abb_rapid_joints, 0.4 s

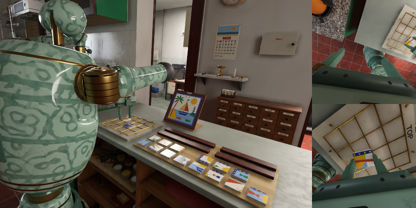R joints 109 12 -107 98 -111 89 -9, 458 -6 67, 0 -1 -100, 92 -38 1, 51. L joints 147 64 -108 117 163 -128 98, 400 304 294, 0 0 -100, 0 -100 0, 110. Torso joints 255. Base. Camera -278 -662 413, 82 50 -26, 53 -84 6
T_ROB_R: MoveAbsJ [108.7,11.8,-106.6,97.9,-111.2,89.0,-9.4], vmax, fine, tool0;
T_ROB_R: g_MoveTo 51.1;
T_ROB_L: MoveAbsJ [147.2,63.9,-108.3,116.8,163.4,-127.7,98.3], vmax, fine, tool0;
T_ROB_L: g_MoveTo 110.0;
Set_torso [254.5];
Set_base [0.0,0.0,0.0];

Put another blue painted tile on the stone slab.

T_ROB_R: MoveAbsJ [106.9,-2.4,-106.5,81.5,-108.2,88.4,-26.2], vmax, fine, tool0;
T_ROB_R: g_MoveTo 45.2;
T_ROB_L: MoveAbsJ [147.1,63.9,-108.3,116.8,163.5,-127.6,98.3], vmax, fine, tool0;
